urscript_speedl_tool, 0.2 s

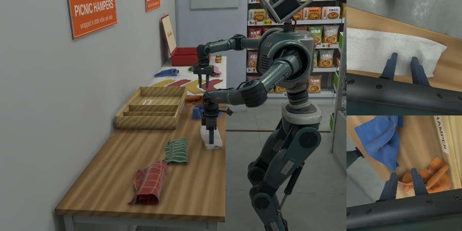R 155 567 2080, 0 100 -1, -93 0 37, 30. L 149 691 1575, 0 100 0, -11 0 -99, 30. Base. Camera 706, -1 34 94, 100 4 0

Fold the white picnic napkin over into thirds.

speedl(in_tool([-0.044, 0.013, -0.007, 0.00, 0.00, -0.32]), a=5) # right
rq_move(186) # right
speedl(in_tool([-0.001, 0.078, -0.004, 0.00, 0.00, 0.00]), a=5) # left
rq_move(186) # left
set_base([0.000, 0.000, 0.00])
